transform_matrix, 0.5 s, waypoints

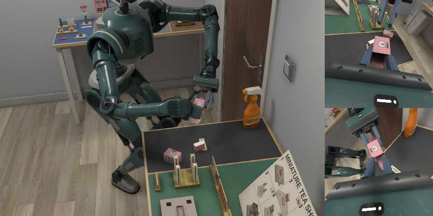R 516 -286 180, -5 81 -58, 99 -5 -15, 20. L 504 -202 142, 13 -86 -50, -99 -16 2, 36. Base. Camera 1005 -1358 1060, -41 69 -59, 88 47 -6
right matrix: 0.151 0.987 -0.045 0.516 0.577 -0.051 0.815 -0.286 0.802 -0.149 -0.578 0.180; gripper: 0.020
left matrix: 0.091 -0.988 0.128 0.504 -0.488 -0.156 -0.859 -0.202 0.868 0.016 -0.496 0.142; gripper: 0.036
base: 0.000 0.000 0.000

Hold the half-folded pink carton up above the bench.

right matrix: -0.013 1.000 -0.025 0.509 0.608 0.028 0.794 -0.303 0.794 -0.005 -0.608 0.188; gripper: 0.051
left matrix: 0.020 -1.000 0.008 0.503 -0.495 -0.017 -0.869 -0.213 0.869 0.014 -0.495 0.163; gripper: 0.033
